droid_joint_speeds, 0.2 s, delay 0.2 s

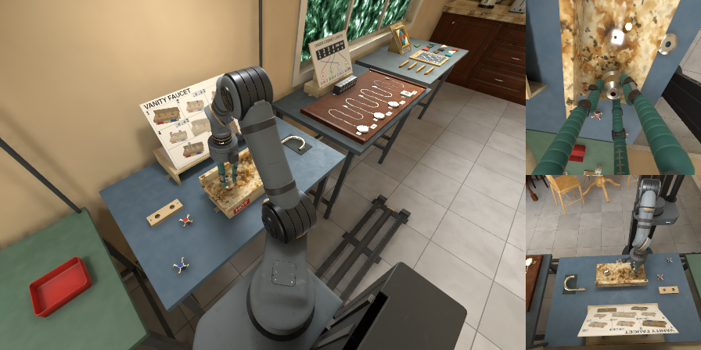R joints 51 -40 30 107 -10 49 -171, 515 -182 140, 2 3 -100, -57 -82 -4, 40. Torso joints 776. Base. Camera -3 114 808, 49 -46 -74, -69 -73 0

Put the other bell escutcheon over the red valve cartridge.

[0.00, 0.00, 0.06, 0.02, 0.03, -0.09, 0.02, 0.77, 0.000, 0.000, 0.000, 0.00]
